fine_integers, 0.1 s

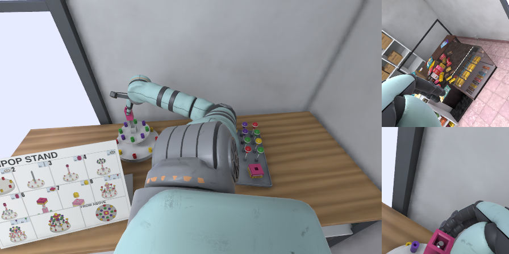R 316 -682 218, 40 10 -91, 20 -98 -2, 21, tips 13 22 104, 20 56 105, 6 56 105. L 415 292 606, 0 0 -100, -100 0 0, 81, tips 13 10 103, 18 -89 104, 3 -90 105. Base. Head -85 44. Camera 0 -83 718, 6 -72 -69, -100 -9 0
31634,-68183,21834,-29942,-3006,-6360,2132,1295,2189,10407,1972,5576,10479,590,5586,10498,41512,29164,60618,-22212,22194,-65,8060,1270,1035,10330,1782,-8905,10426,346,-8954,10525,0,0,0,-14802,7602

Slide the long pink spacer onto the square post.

31631,-68201,18948,-29941,-2995,-6376,643,1371,3413,10060,1899,4970,10323,550,4925,10280,41504,29158,60622,-22207,22189,-84,8060,1270,1035,10331,1782,-8905,10426,346,-8954,10525,1,1,2,-14797,7601
